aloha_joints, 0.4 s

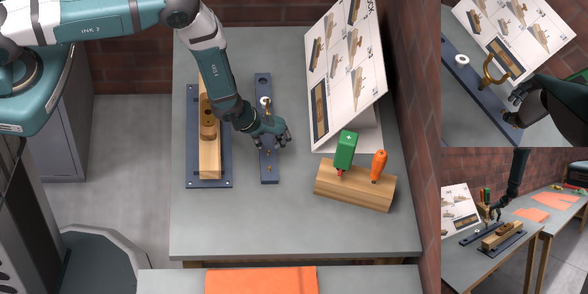R joints -19 80 89 -26 0, 584 198 66, 0 0 -100, 95 33 0, 23, tips 15 28 124, 24 66 125, 7 66 125. Torso joints 966. Camera 624 -888 1603, -9 56 -82, 99 15 0
[-0.334, 1.388, 1.558, -0.453, 0.001, 0.24, 0.015, 0.028, 0.124, 0.024, 0.066, 0.125, 0.007, 0.066, 0.125, 0.966]

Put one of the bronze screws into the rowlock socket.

[-0.334, 1.461, 1.489, -0.459, 0.001, 0.25, 0.015, 0.027, 0.124, 0.024, 0.066, 0.125, 0.007, 0.066, 0.125, 0.966]
